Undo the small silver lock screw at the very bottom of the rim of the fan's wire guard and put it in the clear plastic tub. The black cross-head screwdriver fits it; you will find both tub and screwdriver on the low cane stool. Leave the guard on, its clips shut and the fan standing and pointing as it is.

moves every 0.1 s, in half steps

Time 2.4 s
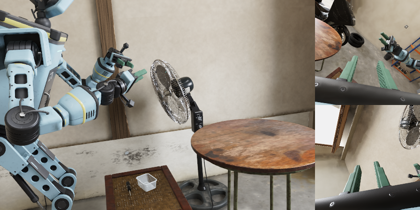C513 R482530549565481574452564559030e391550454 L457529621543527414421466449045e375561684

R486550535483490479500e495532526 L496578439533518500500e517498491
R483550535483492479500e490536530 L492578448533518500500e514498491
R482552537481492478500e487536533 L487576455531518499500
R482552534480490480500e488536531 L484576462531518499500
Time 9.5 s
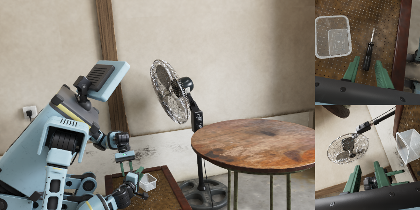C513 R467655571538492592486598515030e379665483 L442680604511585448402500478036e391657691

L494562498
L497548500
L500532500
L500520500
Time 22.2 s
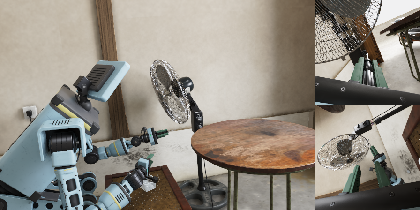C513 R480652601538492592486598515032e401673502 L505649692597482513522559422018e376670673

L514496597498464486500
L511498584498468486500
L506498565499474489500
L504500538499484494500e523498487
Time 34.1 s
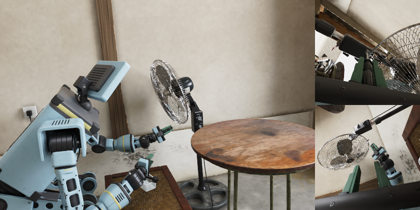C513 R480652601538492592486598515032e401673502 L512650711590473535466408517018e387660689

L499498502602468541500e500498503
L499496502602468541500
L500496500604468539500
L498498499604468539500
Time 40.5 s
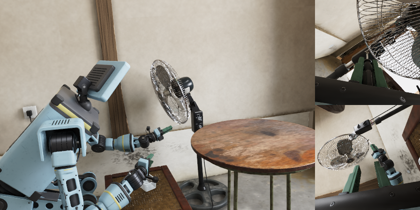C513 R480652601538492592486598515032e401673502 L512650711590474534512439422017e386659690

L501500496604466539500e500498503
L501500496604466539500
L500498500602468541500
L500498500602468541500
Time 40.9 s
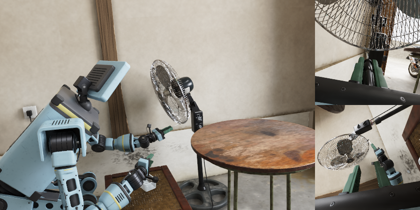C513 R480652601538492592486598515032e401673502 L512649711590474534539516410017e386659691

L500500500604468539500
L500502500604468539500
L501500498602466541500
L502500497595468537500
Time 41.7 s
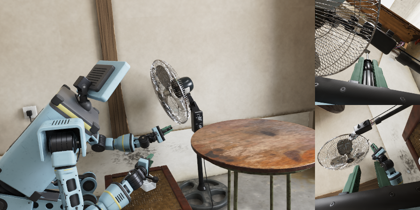C513 R480652601538492592486598515032e401673502 L512650711590474535535591477017e386658691

L509498502501500498500
L515496504494502495500
L510496503458514483500
L506498505420526469500
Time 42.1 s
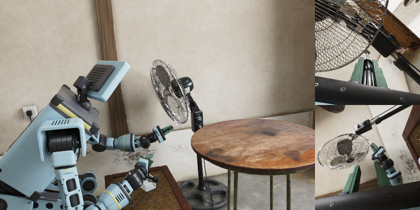C513 R480652601538492592486598515032e401673502 L513649711590473535541581457018e388658691

L506496505401532462500
L506498505395534460500
L506498505395534460500
L506498505395534460500
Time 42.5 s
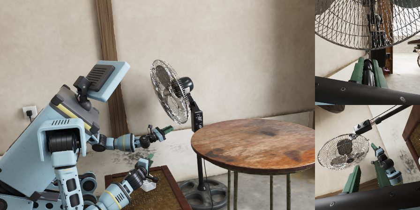C513 R480652601538492592486598515032e401673502 L513649711590473535540514409018e387658691

L506498505395534460500
L506500505395534460500
L506500505395534460500
L508498503394534461500
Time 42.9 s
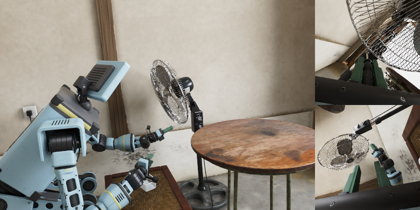C513 R480652601538492592486598515032e401673502 L513650712590473535511437423018e387658691

L508498503394534461500
L508500503395534460500
L508500503395534460500
L508500503395534460500
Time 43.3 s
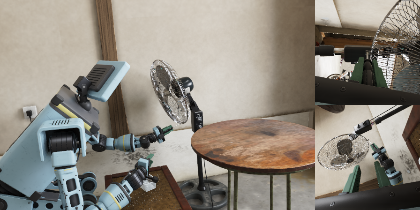C513 R480652601538492592486598515032e401673502 L513650712590473535475404490018e387658691

L506498502394534461500
L507498500394534461500
L507500500395534460500
L507498500395534460500
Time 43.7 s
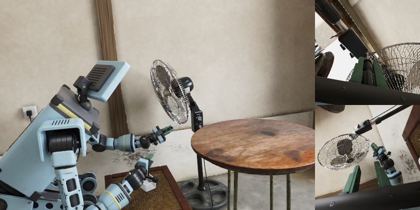C513 R480652601538492592486598515032e401673502 L513650711590473535456437564018e387658691

L507498500396534461500
L507498500395534460500
L507498500395534460500
L507498500402532463500
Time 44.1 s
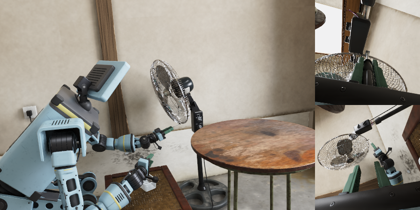C513 R480652601538492592486598515032e401673502 L513650711590473535468513594018e388658691

L507496500437520477500
L506498502475508491500
hold
hold
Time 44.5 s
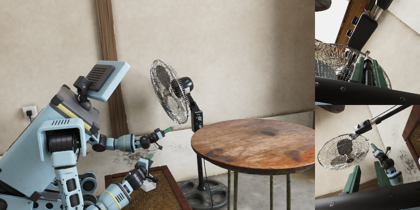C513 R480652601538492592486598515032e401673502 L513650711590473535474532591017e388658691

L500500500
L494500498506498505500
L494502498542486517500
L497502500580474531500
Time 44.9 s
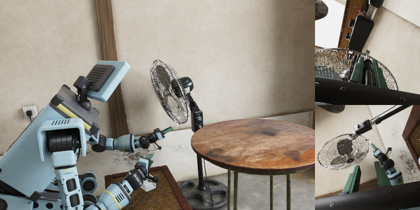C513 R480652601538492592486598515032e401673502 L512651711590473535467510594017e387659691

L499502502599468538500
L498500503602468541500
L499500502602466541500
L500498500601466540500
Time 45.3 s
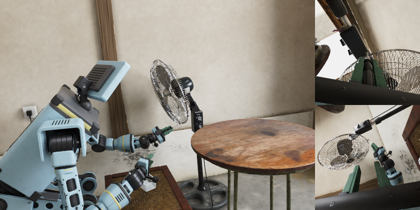C513 R480652601538492592486598515032e401673502 L512651711590474535456435562017e386659691

L500498500601466540500
L499498502602468541500
L499498502602468541500
L500498500604466539500e500494507
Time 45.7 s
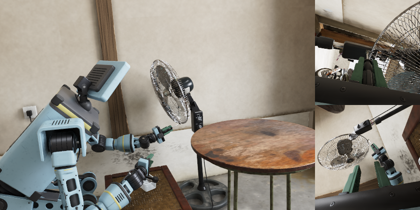C513 R480652601538492592486598515032e401673502 L512650711590473535476404488017e386659691

L500498500604466539500
L500498500604466539500
L498498499602466541500
L498498499602466541500
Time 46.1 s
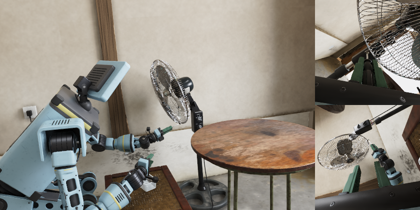C513 R480652601538492592486598515032e401673502 L512650711589473536513439422017e387658691

L500498500602468541500
L501498498602468541500
L502500497604466539500
L501500496604466539500
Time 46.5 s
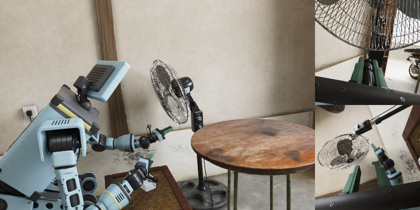C513 R480652601538492592486598515032e401673502 L512650711589472535540516410017e387658692

L500500497602466541500
L500500500602468541500
L500500500602468541500e498494509
L501500498596468539500
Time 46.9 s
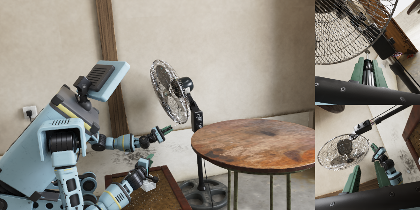C513 R480652601538492592486598515032e401673502 L512650711590472534541582460017e387658692

L501500498560480523500
L500500500521494509500
L499500502504500501500
L500502500
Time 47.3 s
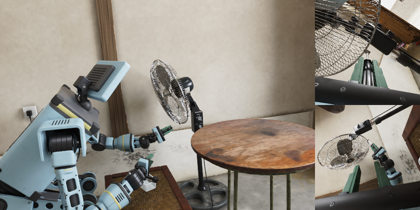C513 R480652601538492592486598515032e401673502 L512650710590472534536590478017e387657692

hold
L500500500
hold
L507498500499498502500
L510496503492500501500
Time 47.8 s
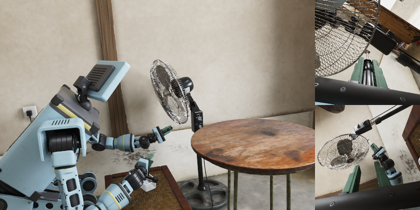C513 R480652601538492592486598515032e401673502 L513650710590473534536590478017e387657692

L508496503458512486500
L505498504420524469500
L505496504402530463500
L504498505398534462500
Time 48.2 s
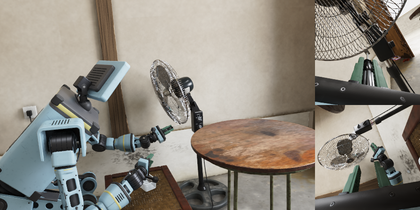C513 R480652601538492592486598515032e401673502 L513649711590473535544562435018e387658691

L505498504396534461500
L505498504396532461500
L506500502396532461500
L506500502398534459500
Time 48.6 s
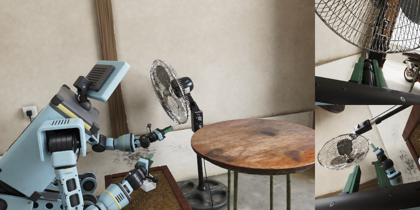C513 R480652601538492592486598515032e401673502 L513649711590473535532486407018e387659690

L506500502396534461500
L506500502396534461500
L506500502396534461500
L506500502398534459500
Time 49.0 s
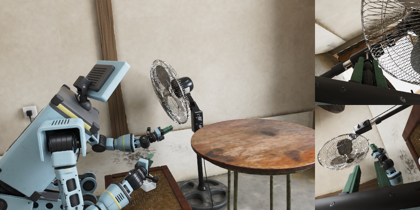C513 R480652601538492592486598515032e401673502 L513650711590473535499419441018e387659690

L506500502399534460500
L507498500398534462500
L507500500396534461500
L508500499398534459500
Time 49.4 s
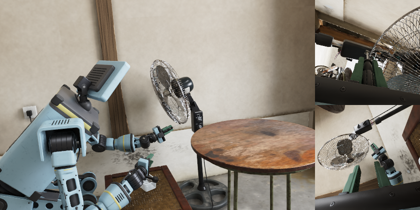C513 R480652601538492592486598515032e401673502 L513650712590473535466407514018e387659690

L507500500398536459500
L506498499396536461500
L507496498398534462500
L507496498396534461500
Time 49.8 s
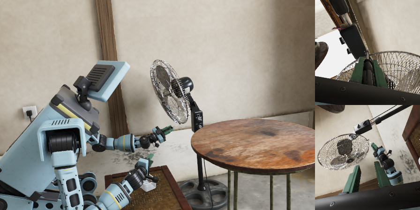C513 R480652601538492592486598515032e401673502 L513650711589473536456456578018e388658691

L507496498398534459500
L506496499405532463500
L506498499439522474500
hold
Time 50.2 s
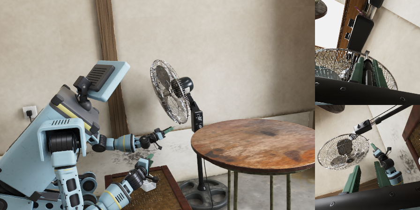C513 R480652601538492592486598515032e401673502 L513650711589473536470523593018e388658690

hold
L504494501499502502500
hold
hold
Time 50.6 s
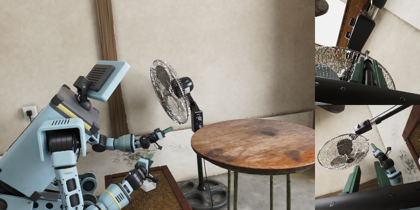C513 R480652601538492592486598515032e401673502 L513650711590474535471524592017e387658691

L498498496
L490500493506498502500
L480508493543486516500
L476508489582476531500
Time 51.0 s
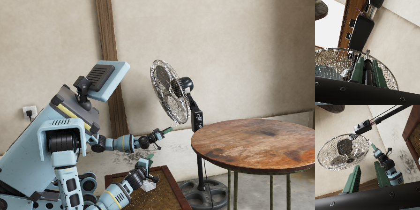C513 R480652601538492592486598515032e401673502 L511651710590473535466511594017e385659690

L478504473598476537500
L486498456597482534500e477498510
L490498437594490532500e479496511
L491498420589496528500e480500510
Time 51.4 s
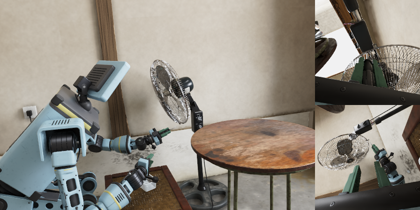C513 R480652601538492592486598515032e401673502 L507651701593474527463439570017e380659692

L488500410587500524500e481502505
L488502410588502520500e486492515
L488500410588502517500e491484521
L487500412587502514500e495484519
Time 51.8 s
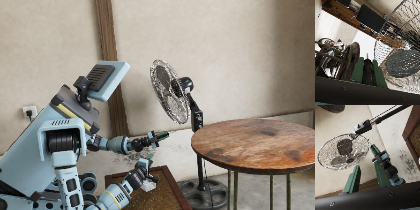C513 R480652601538492592486598515032e401673502 L505651682597477509476405518017e377658695

L487500412587506511500e498486519
L486502413588508507500e502480524
L484502412589508503500e508474529
L480500414590510498500e514468531
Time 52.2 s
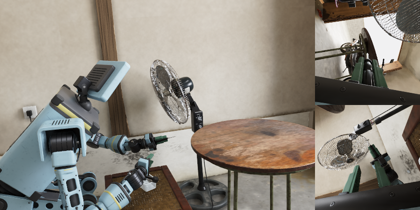C513 R480652601538492592486598515032e401673502 L502651663598482490480412457017e378654699

L479502413591512497500e519462535
L477502412596514493500e528456536
L476500413600518488500e535450537
L472500415599522483500e538444536
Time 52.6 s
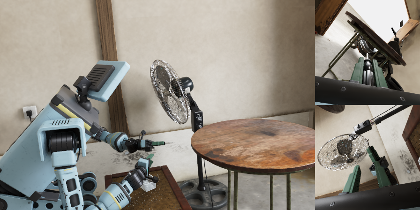C513 R480652601538492592486598515032e401673502 L497651644595491470469462413017e383645707

L468500417596526480500
L467500422591528477500
L466500429584532476500
L464498435566534483500
